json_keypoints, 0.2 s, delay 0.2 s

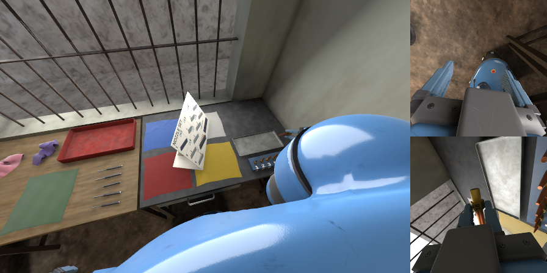R 328 -665 1029, 76 7 -64, -64 26 -72, 25. L 180 550 883, 0 0 -100, 71 -71 0, 94. Base. Head -25 54. Camera 97 -31 1661, 53 -24 -81, -41 -91 0
{"right": {"points": [236.7, -673.7, 1105.8, 342.3, -670.9, 1044.6, 313.9, -659.1, 1012.4]}, "left": {"points": [180.0, 550.0, 1002.8, 219.9, 509.5, 882.8, 139.3, 590.1, 882.9]}, "base": [0.0, 0.0, 0.000], "head": [-0.428, 0.947]}

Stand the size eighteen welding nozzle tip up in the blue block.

{"right": {"points": [203.6, -687.2, 1100.7, 308.4, -690.8, 1041.5, 298.7, -680.1, 1027.2]}, "left": {"points": [179.9, 550.2, 1002.7, 219.8, 509.7, 882.7, 139.2, 590.3, 882.8]}, "base": [0.0, 0.1, 0.000]}
